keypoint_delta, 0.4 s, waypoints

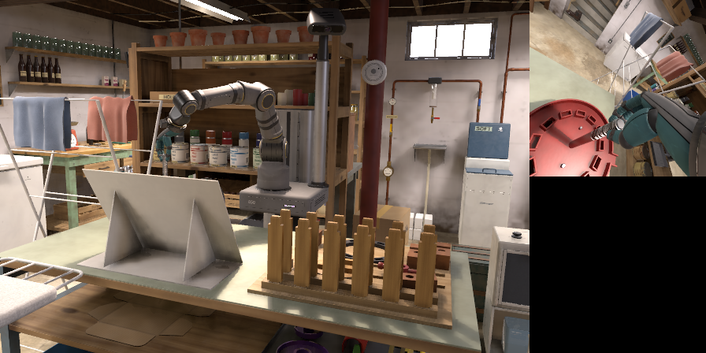R -335 201 1520, -1 100 0, -69 0 72, 9, tips 10 29 104, 20 50 104, 5 51 105. Base. Camera 461, 0 17 99, 100 -1 0

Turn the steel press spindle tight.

R500499500489501504510501498t508519492i498492497m500490495 B500500500
